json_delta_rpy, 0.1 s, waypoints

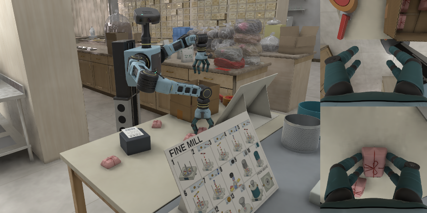R 464 -297 815, 0 0 -100, 99 10 0, 49, tips 19 -31 131, 19 34 131, -19 33 131, -19 -32 131. L 376 209 1043, 0 0 -100, -53 -85 0, 65, tips 19 41 131, 19 -41 131, -19 -40 131, -19 40 131. Base. Camera 639 -1563 1396, -29 90 -33, 95 30 -3

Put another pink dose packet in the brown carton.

{"right": {"position": {"x": -0.5, "y": 1.7, "z": 21.8}, "grip": 0.30, "thumb": {"thumb_x": 0.0, "thumb_y": 8.0, "thumb_z": -1.7}, "index": {"index_x": 0.0, "index_y": -12.6, "index_z": -2.1}, "middle": {"middle_x": 0.0, "middle_y": -13.3, "middle_z": -2.8}, "ring": {"ring_x": 0.0, "ring_y": 12.7, "ring_z": -2.7}}, "left": {"position": {"x": 0.0, "y": -0.3, "z": 0.1}, "rotation": {"roll": 0.4, "pitch": 0.1, "yaw": 0.0}, "grip": 0.59, "thumb": {"thumb_x": 0.0, "thumb_y": 0.6, "thumb_z": 0.0}, "index": {"index_x": 0.0, "index_y": -1.1, "index_z": 0.0}, "middle": {"middle_x": 0.0, "middle_y": -0.8, "middle_z": 0.0}, "ring": {"ring_x": 0.0, "ring_y": 0.6, "ring_z": 0.0}}, "base": {"forward": -0.1, "left": 0.1, "turn_left": 0.0}}
